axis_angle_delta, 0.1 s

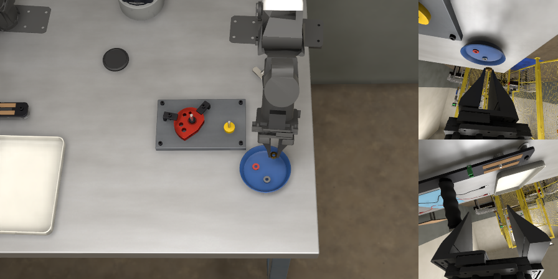R 289 -316 115, 79 17 -59, -13 99 10, 75. L 366 308 55, 67 -1 -74, 0 100 0, 13. Camera 897 286 1273, -41 -8 -91, -9 100 -5

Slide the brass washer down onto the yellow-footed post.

right position: 0.0 0.0 0.0
left position: -1.6 -1.4 2.2; rotation: 0.03 -0.02 -1.00 5.2; gripper: 0.3
